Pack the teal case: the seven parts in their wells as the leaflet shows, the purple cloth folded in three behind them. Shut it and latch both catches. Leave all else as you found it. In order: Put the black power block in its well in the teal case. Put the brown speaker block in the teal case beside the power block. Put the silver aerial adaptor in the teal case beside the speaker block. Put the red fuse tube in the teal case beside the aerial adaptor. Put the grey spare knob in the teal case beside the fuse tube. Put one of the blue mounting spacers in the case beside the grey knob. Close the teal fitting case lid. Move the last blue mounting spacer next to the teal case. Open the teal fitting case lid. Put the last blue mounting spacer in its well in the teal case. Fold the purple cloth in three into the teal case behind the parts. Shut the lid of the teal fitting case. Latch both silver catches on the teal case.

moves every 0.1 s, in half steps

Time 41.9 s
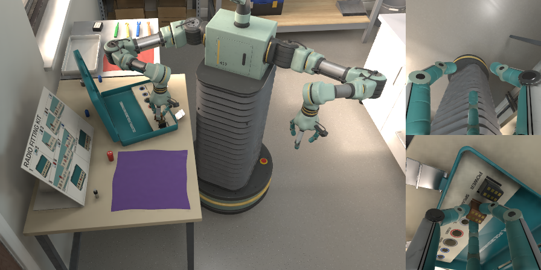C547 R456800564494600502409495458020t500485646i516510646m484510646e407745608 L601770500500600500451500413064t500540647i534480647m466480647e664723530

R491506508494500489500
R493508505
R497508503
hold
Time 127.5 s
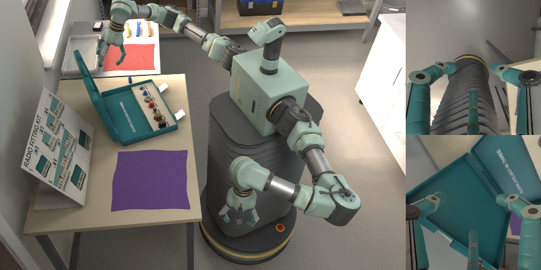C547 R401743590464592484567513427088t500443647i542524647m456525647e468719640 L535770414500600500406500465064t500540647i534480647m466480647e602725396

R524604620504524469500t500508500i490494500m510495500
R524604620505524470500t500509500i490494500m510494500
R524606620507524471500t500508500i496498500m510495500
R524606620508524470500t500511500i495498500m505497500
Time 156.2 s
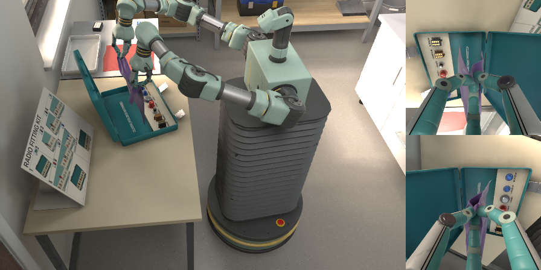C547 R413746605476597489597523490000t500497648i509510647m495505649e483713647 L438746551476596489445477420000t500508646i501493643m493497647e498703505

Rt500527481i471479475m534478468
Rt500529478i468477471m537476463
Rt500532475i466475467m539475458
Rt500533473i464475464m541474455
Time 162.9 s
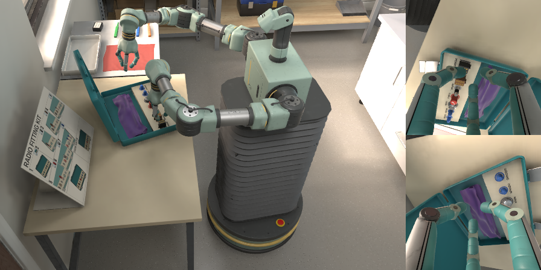C547 R416766613482598492584511448029t500478646i519511647m481511647e484726653 L460779544498600499472499404028t500522647i519488647m481489647e494727483

R508460515494520500500 L538482488
hold
L507496498
hold
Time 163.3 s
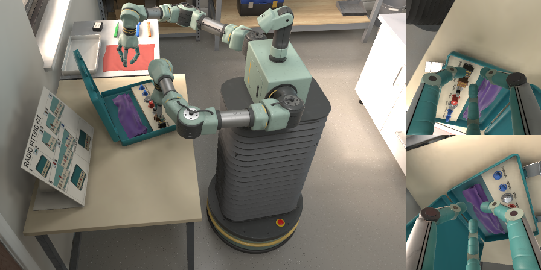C547 R416763614481598491581510442029t500478646i519511647m481511647e485724655 L463778543499600500476500403028t500522647i519488647m481489647e495727480

hold
hold
L503498497
L501498496
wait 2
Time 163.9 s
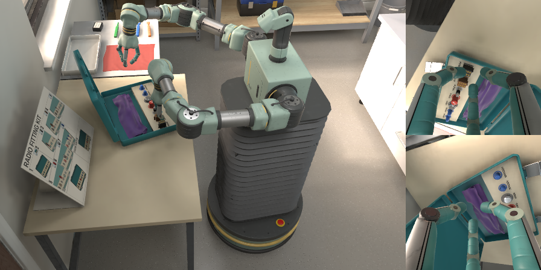C547 R416763614482598491581510442029t500478646i519511647m481511647e485724655 L463778542500600500476500403028t500522647i519488647m481489647e495727480

L503498497
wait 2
R499488477502494504500t500492500i507504500m493504500 L514496481500496500500t500508500i507497500m493496500
R494480455502488510500t500483500i514508500m486508500 L526494459500492500500t500517500i514492500m485492500
R487466421504476517500t500476500i520512500m480512500 L542490425500488500500t500523500i520489500m479488500e521512428
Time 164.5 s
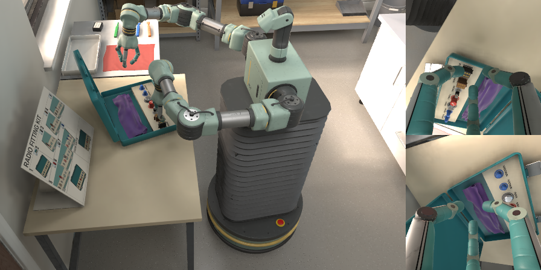C547 R415762612480598491582512445042t500470647i525514647m475514647e484724654 L465778540500600500478500403042t500530647i525486647m476486647e496727477

R481454395507470522500t500474500i523513500m477514500 L553488400500484500500t500525500i523487500m477487500
R475444377509464526500t500474500i524514500m476514500 L566486380500482500500t500526500i524486500m476486500
R469436369507466528500t500477500i524514499m475514499 L571486371500480500500t500527499i524486499m476486499
R464424375500478527500t500482500i518510499e467478407 L575486366500478497500t500519499i517490499m482490499
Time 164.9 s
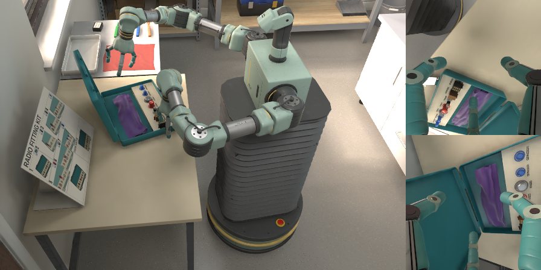C547 R411755596470595491588524459100t500441647i549529648m451529648e479720643 L473776524499600500486500401099t500558647i550471648m451471648e503729458

R457412385490494526500t500489500i510506499 L575484366500478497500t500511499i510494499
R449398401477514523500 L575484366500478497500
R441394413467528519500 L574484365499478499500t500501500
R435412416463534518500 L574486365499478499500
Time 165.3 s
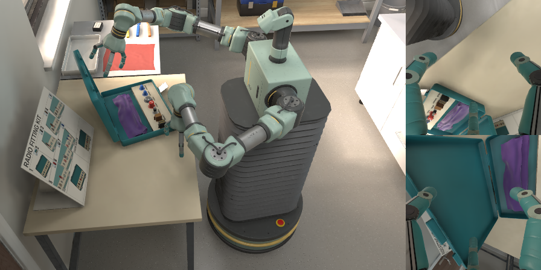C547 R401738575456588483583533456130t500427647i563536647m437536646e475715628 L487774499500600500501500400130t500574646i563464647m437464647e518729437

R434444418464530516500 L577486365499478499500
R443480428473520516500 L575486366500478500500
R454504446481512513500 L575484366500478500500
R475512470 L574484368499478499500
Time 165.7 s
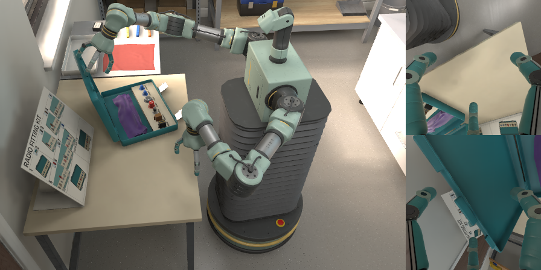C547 R390732561446580475574531440130t500426647i563537647m437536646e473715615 L499772475499600501514501401130t500573646i563464647m437464646e541728420

R491506489495502506500 L573484369499478499500
L570484375499478499500
L565486387499480499500
L554488409499484499500
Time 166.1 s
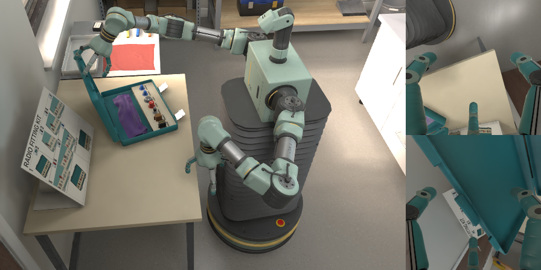C547 R389733560444578474572531438130t500426647i563537647m437536646e473716614 L511770453500600500526501404130t500573646i563464647m437464646e565728411

L538492432499488499500
L522494463
hold
L504496498
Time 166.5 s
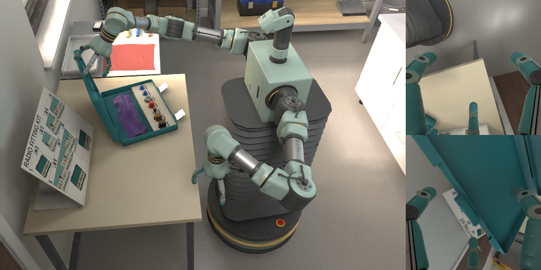C547 R389733559444578474572531438130t500426647i563537647m437536646e473716614 L516769444500600500531500405130t500573646i563464647m437464646e574728410

hold
hold
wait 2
R502498504 L499496504
R502498507 L499496507
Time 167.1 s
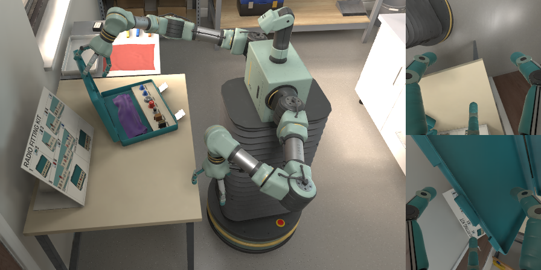C547 R389733560444578474572531438130t500426647i563537647m437536646e473716614 L516769444500600500531500405130t500573646i563464647m437464646e575728410

hold
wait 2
L501498501
hold
R497502500
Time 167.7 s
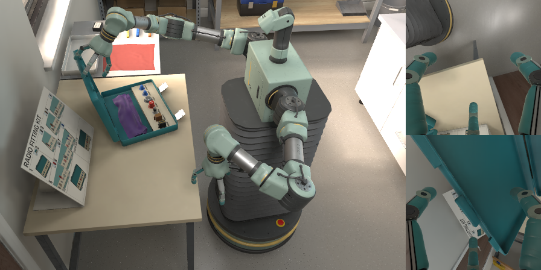C547 R389733560444578474572531438130t500426647i563537647m437536646e473717614 L516769444500600500531500405130t500573646i563464647m437464646e574728410

R487512497
R478524491
R475534489501500499500
R478540491
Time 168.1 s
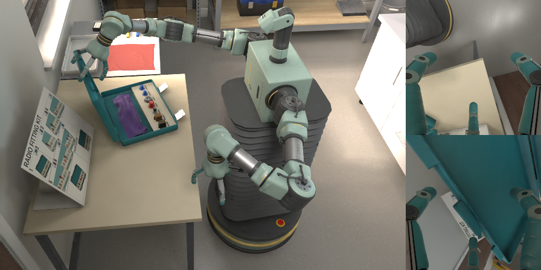C547 R385737558444579474573531438130t500426647i563537647m437536646e472718610 L515769444500600500531500405130t500573646i563464647m437464646e574728410

R488546495503500497500
R512538508505500491500
R545510524508500485500
R578484539510500480500
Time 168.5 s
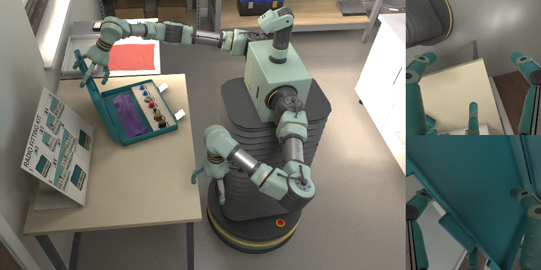C547 R387743559449583477574529439131t500426647i563537647m437536646e472720609 L515769444500600500531500405130t500573646i563464647m437464646e574728410

R601470549510502477500m500501500
R605476550511500475500t500501499
R599480548510500477500
R586490541509500478500
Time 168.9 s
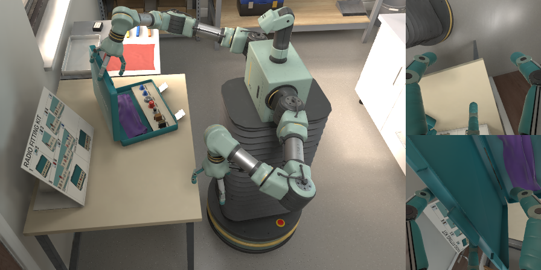C547 R404739567460590482577523441130t500427646i563537647m437536646e474715622 L516769444500600500531500405130t500573646i563464647m437464646e574728410

R570496535507500483500
R560504529505500486500
R558514528505500488500
R566528531504500490500
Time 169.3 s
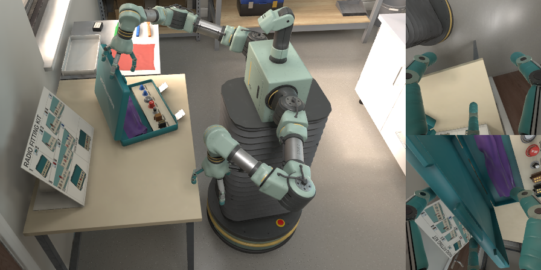C547 R415740572467593485579519441130t500427646i563537647m437537646e476714629 L515769444500600500531500405130t500573646i563464647m437464646e574728410

R580550539504500490500e511542563
R588568543502496491500
R587582540502490494500
R581586532503484497500
